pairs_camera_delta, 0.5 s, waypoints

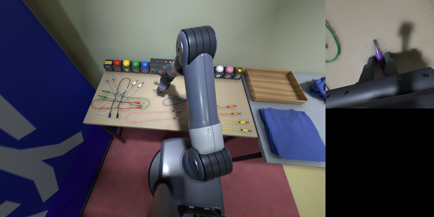R -27 -130 874, -33 35 88, 33 -83 45, 25. Base. Head 5 62. Camera 729, 0 -47 -88

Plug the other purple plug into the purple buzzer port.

position x=+0 y=+2 z=+4 rotation rx=+0.2 ry=+0.0 rz=+0.0 grip=-25 | base forward=+0 left=+0 turn_left=+0.0 | head pan=-0.2 tilt=-0.1
